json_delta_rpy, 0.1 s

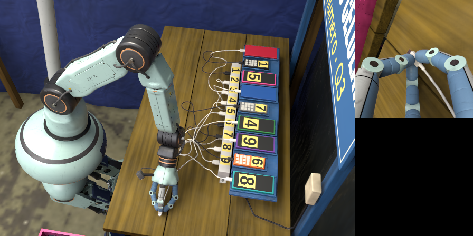R 239 -338 19, -24 -66 -71, 24 67 -70, 6, tips 0 -7 143, 12 4 145, -12 3 146. Base. Camera 223 -912 1232, 8 61 -78, 99 -15 -1

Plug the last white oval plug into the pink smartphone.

{"arm": {"position": {"x": 1.1, "y": 3.3, "z": 13.7}, "rotation": {"roll": 0.0, "pitch": 0.0, "yaw": 1.1}, "grip": 0.00, "index": {"index_x": -0.1, "index_y": 0.0, "index_z": -1.0}}}
